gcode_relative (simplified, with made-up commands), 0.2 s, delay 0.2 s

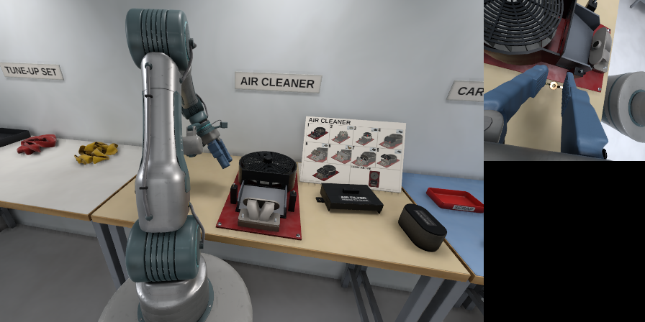R 418 -210 142, -36 -43 -83, -87 48 13, 29. Base. Camera -322 -41 536, 85 -27 -45, -29 -96 2

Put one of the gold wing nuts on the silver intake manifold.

G91 G1 X-43.9 Y-17.7 Z0.1 A-0.3 B0.1 C-7.3 S19.6
